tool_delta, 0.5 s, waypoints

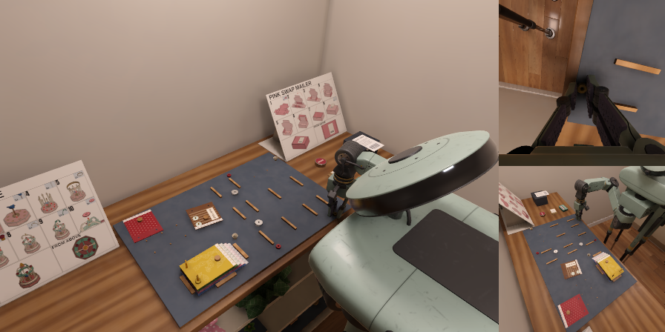R 311 836 859, 0 100 0, -79 0 62, 15. Base. Camera 1685, 0 60 80, 100 -1 0

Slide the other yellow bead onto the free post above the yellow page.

R541520468500500500496 B500500500
